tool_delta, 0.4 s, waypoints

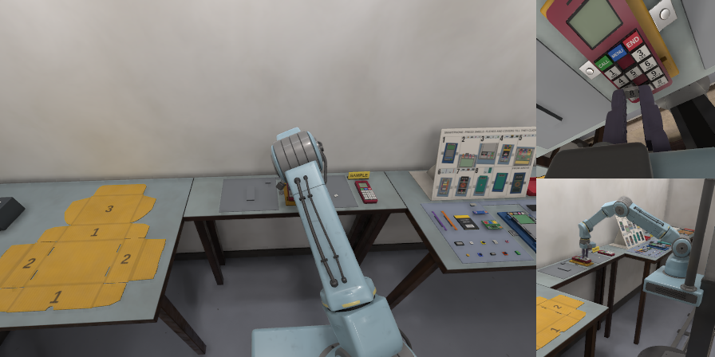R 97 672 667, 2 100 0, 93 -2 -36, 14. Camera 1535, 0 68 73, 100 0 0

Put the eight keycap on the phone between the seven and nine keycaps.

R497510502502500453497
